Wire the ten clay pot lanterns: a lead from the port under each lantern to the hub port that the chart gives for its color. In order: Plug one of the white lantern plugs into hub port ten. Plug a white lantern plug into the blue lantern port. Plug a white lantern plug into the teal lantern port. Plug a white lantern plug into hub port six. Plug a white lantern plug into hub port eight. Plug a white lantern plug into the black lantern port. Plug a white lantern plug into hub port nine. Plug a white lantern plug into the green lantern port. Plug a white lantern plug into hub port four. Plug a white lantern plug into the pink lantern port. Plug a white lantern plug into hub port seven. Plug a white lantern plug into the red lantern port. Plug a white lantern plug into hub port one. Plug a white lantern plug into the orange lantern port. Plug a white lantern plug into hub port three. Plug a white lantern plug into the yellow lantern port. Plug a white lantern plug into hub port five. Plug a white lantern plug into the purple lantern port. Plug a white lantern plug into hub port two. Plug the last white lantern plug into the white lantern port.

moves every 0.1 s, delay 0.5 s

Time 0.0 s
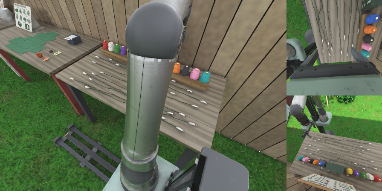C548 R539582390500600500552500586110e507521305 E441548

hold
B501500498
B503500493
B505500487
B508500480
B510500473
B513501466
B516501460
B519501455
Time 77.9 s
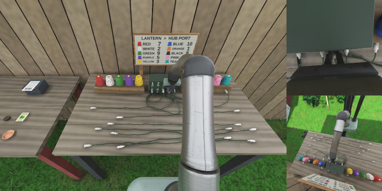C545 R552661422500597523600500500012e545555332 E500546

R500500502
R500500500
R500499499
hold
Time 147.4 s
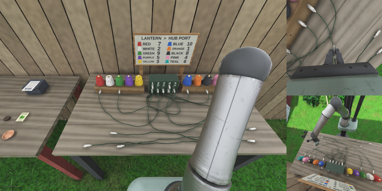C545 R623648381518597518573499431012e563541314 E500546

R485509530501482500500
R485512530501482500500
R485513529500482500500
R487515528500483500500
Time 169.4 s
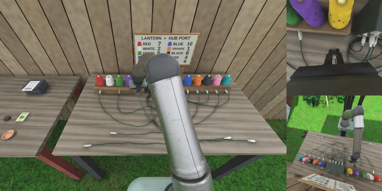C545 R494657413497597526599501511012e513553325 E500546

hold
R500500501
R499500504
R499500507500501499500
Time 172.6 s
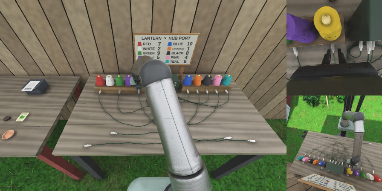C545 R499654417501596527600500496022e513552324 E500546

R545495471499513500500
R545498471500513500500
R545500471500513500500
R545501471499513499500
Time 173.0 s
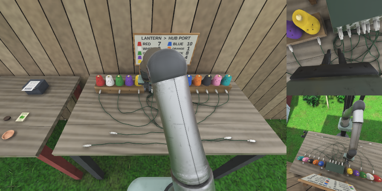C545 R518644404506596526597500476022e518540313 E500546

R544503471499513499500
R544504471500513500500
R546503471500514500500
R545503471499513500500
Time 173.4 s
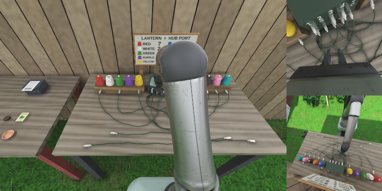C545 R535643392510596525592501460022e524532305 E500546

R544504472499513500500
R545504471500513500500
R544503471500513500500
R545503471500513500500
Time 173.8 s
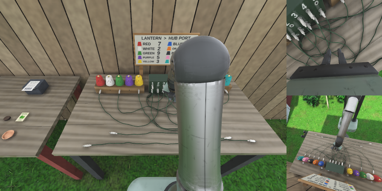C545 R555644379515596522581500442022e529529300 E500546

R545504471499513499500
R544504471499514499500
R544505471500514500500
R545506471500513500500
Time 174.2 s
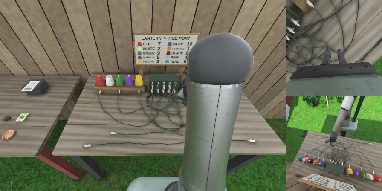C545 R574646366519597518568501427022e535526297 E500546

R545508471500513500500
R543510472500514500500
R543512472500514500500
R541515473500514499500
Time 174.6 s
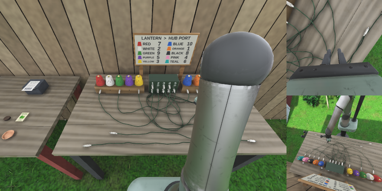C545 R594648353522597514552500414022e542526296 E500546

R539520475499515499500
R530522481500514500500
R517522489500512500500
R507516495500508500500
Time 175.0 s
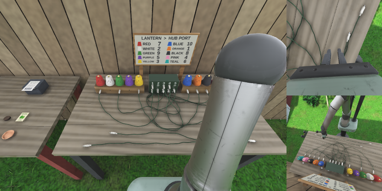C545 R613652341524597509533500406022e551528299 E500546

R501508499
hold
hold
hold
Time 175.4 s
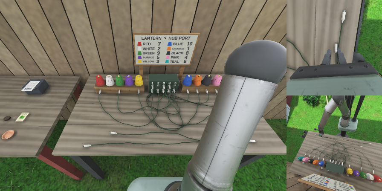C545 R626661332526597503512500401022e560534306 E500546

R500508501500501499500
R500517501500502499500
R499519500500502500500
R500515500
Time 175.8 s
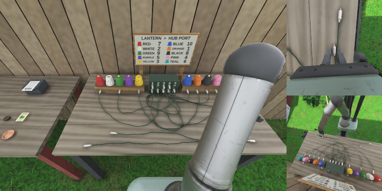C545 R626663332526597502510500400022e561535307 E500546

R500509500
hold
hold
R499500500500500500478
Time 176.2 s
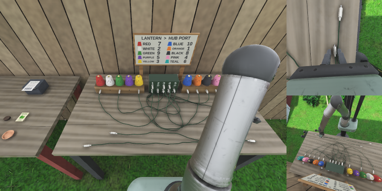C545 R626669332526596502508500400022e563538311 E500546

hold
hold
hold
R500498500
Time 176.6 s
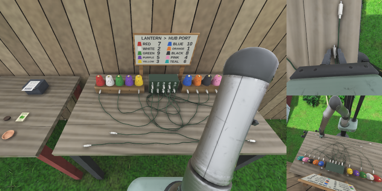C545 R626671332526596502507500400022e564539312 E500546

R500488500
R500480500
R500485500
hold
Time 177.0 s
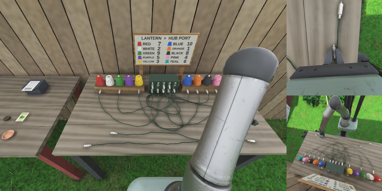C545 R626671332526596502507500400012e564539312 E500546

hold
hold
R491485512500494500500
R482471524500488500500
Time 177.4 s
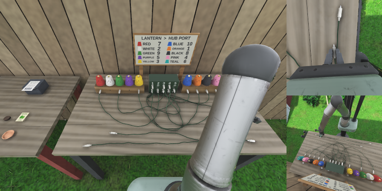C545 R626665332526596502507500400012e561536309 E500546

R475469531500485500500
R473474535500484500500
R471479537500483500500
R471484536500482500500
R472488537500482500500e488499500
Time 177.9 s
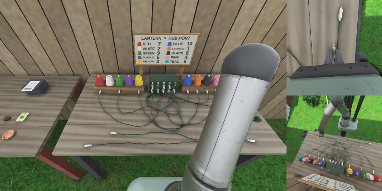C545 R623661335526596504514500401012e556533306 E500546

R471489537500482500500
R470491537500482500500
R472492537500483501500
R471494537500482501500
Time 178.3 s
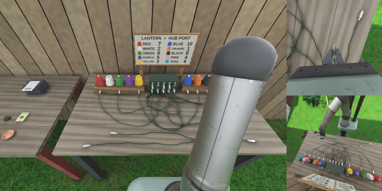C545 R610649353524596511541500409012e548530302 E500546

R471495537500482500500
R471495536500482500500
R472496536501482500500
R472496536501483500500
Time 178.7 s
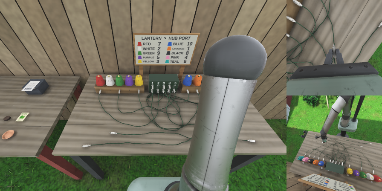C545 R597645369520597516564500423012e544530304 E500546

R472497536500483500500
R473500535500482500500
R474501534500482501500
R474504533501482501500
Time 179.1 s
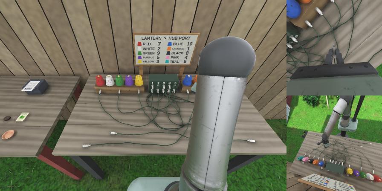C545 R586643383516597521581499441012e543533308 E500546

R475507532501483500500
R478511530500484500500
R483515527500485500500
R491517520501488500500
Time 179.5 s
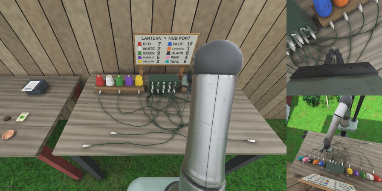C545 R574642399510597524594499465012e543537314 E500546

R497515513501493500500
R499509506500497500500
R500503502500499500500
hold
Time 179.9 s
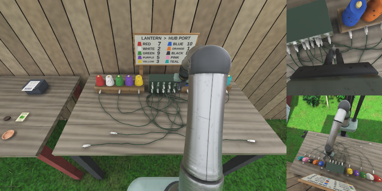C545 R563647414502597526600500493012e545545323 E500546

hold
hold
hold
R501500499
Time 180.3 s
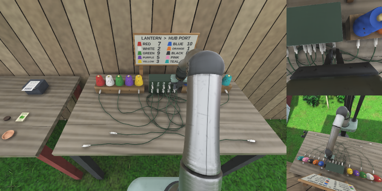C545 R562651418501597526600499500012e547549326 E500546

hold
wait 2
R499500503
R499500506501500501500
R499501507
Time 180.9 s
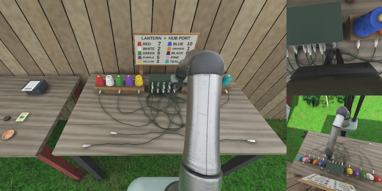C545 R563651418500596526600500500012e547549326 E500546

R500500507
R500500507
R500500508
R500500510
R500500511
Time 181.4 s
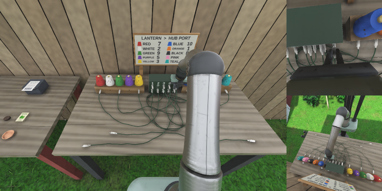C545 R562652420500596527600500500012e547550327 E500546

R500500511
hold
R500500504
R500500501
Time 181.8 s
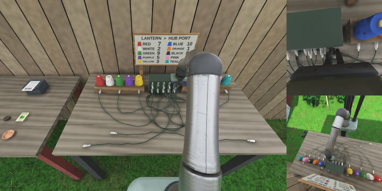C545 R563651422499597525600501500012e547552329 E500546

R500500499
R500500498
hold
hold
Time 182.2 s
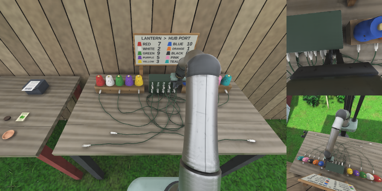C545 R563651423499597525600501500012e547552330 E500546

R500500498499500500511
hold
hold
hold
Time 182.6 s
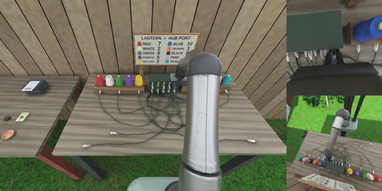C545 R562652422500596528600500500012e547551328 E500546

R499494497500499500500
R499484491
R490479483500497500500
R474481476500492500500
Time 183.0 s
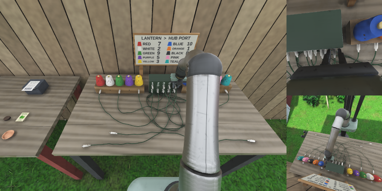C545 R563652422500596527600500500023e547551328 E500546

R461486471500488500500
R457492468500486500500
R455497468499485500500
R455500468499485500500
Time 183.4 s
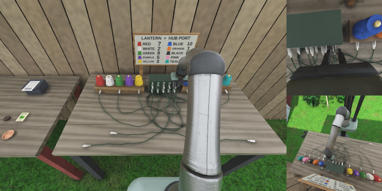C545 R559645416499596527600500504023e546546324 E500546

R454501468500486500500
R454501468500486500500
R454502468499485500500
R455503468499485500500
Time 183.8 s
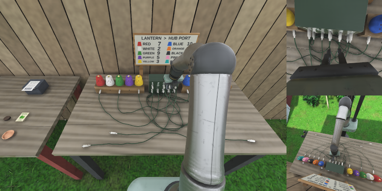C545 R540642403493596526597500525023e542536313 E500546

R455503468499485500500
R455503468500486500500
R454503468500486500500
R454503468500485500500
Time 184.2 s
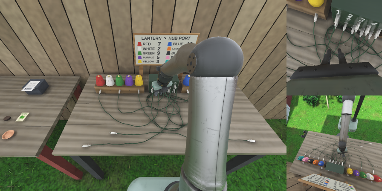C545 R522643391488596524590500543023e538531305 E500546

R455503469499485500500
R455503469499486501500
R454504468500486501500
R454503468500485500500
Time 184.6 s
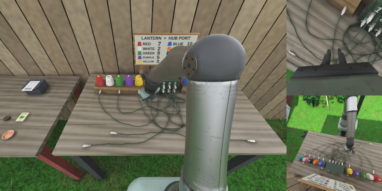C545 R499644375483596521577499564023e533528299 E500546

R455503468499485500497
R455504468499485500500
R455505468500485500500
R454505468500486500500
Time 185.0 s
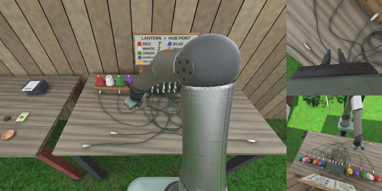C545 R479646361479596516560500580023e528527296 E500546

R455505468500486500500
R455507468500485500500
R455509469500484501500
R456512469500484501500
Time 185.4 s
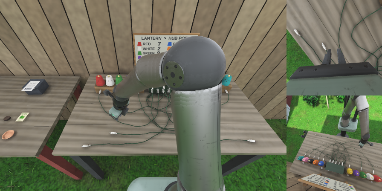C545 R461647349477597511543500590020e521528296 E500546

R458515471500484500500e471514505
R460519472500484500500
R469522478500485500500
R482523487500486500500
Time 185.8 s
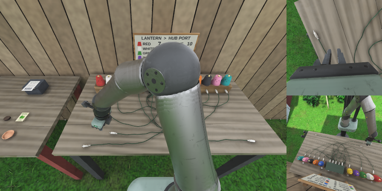C545 R439651333474597505518500598020e512531297 E500546

R492517495500490501500
R498508499
R500501500
hold
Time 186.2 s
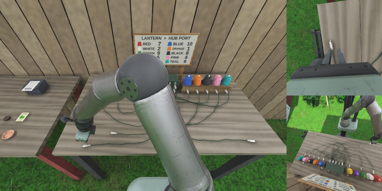C545 R425659323475597499497500600020e500538300 E500546

hold
hold
hold
R500500501
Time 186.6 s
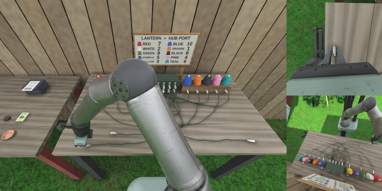C545 R422663322474596497488500599020e497541303 E500546

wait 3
R501510500
R501519500500500499500
R501521500
R500516500
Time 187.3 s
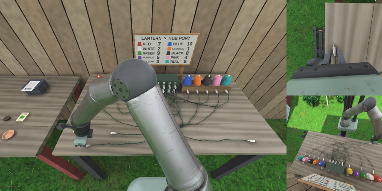C545 R422663322474596497489500599020e497541304 E500546

R500509500
hold
hold
R501500500500500500481
